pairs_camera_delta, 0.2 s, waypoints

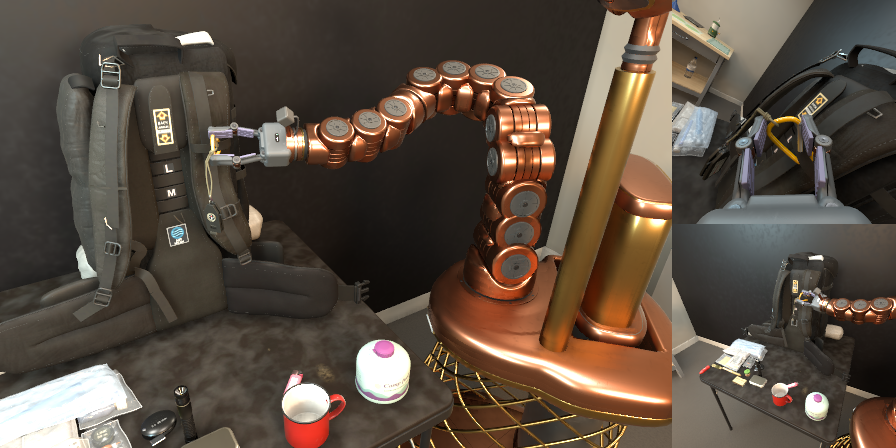R -221 -144 883, -97 6 -22, -13 -94 32, 44. Camera 1487, 0 -87 -49

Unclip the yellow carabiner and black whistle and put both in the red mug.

position x=-1 y=-9 z=-1 rotation rx=-9.5 ry=+0.5 rz=-0.9 grip=-10
